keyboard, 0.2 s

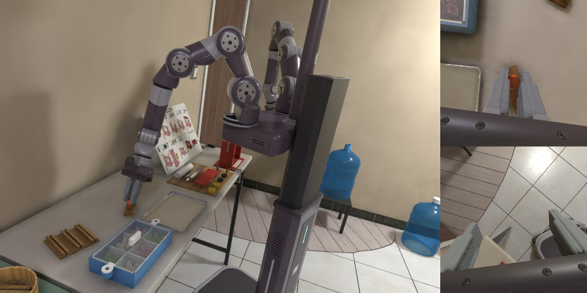R 364 344 1503, 39 89 23, 51 0 -86, 94. L -242 516 845, -16 92 -35, -92 -1 38, 16. Base. Camera 575, 4 32 95, 99 -13 0

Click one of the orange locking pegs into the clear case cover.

L> d10 r29 s7 q2 x16
